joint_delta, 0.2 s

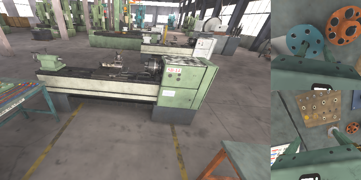R joints 108 49 -87 112 -119 123 20, 419 -219 295, 0 0 -100, -1 100 0, 110. L joints 82 31 -100 75 108 -85 54, 535 205 26, 0 0 -100, -28 -96 0, 50. Torso joints 397. Base. Camera -1295 -206 863, 6 -84 -54, -99 -11 6

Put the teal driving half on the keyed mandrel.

R500503501504501500501500 L514506501517510486513490 B500500500
